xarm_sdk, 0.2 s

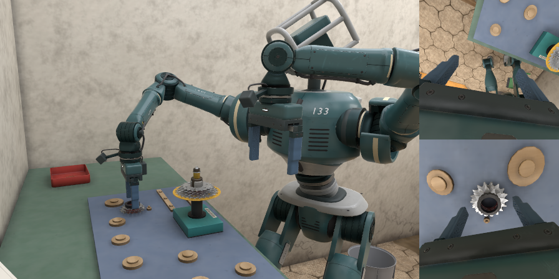R 434 -390 48, 0 0 -100, -49 -87 -1, 86. L 457 94 257, 0 -1 -100, -36 -93 1, 110. Base. Camera 1085 428 445, -77 -61 -20, -62 78 0
right.set_servo_cartesian([434.4, -390.1, 48.4, -179.7, 0.0, -29.5])
right.set_gripper_position(665)
left.set_servo_cartesian([457.2, 94.1, 256.8, 179.6, -0.4, -21.0])
left.set_gripper_position(849)
base.move(0.0, 0.0, 0.0)

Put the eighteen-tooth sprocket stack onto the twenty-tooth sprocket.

right.set_servo_cartesian([434.4, -390.1, 32.4, -179.6, -0.1, -29.5])
left.set_servo_cartesian([456.9, 94.2, 256.8, 179.6, -0.4, -21.0])
base.move(0.1, 0.1, 0.0)
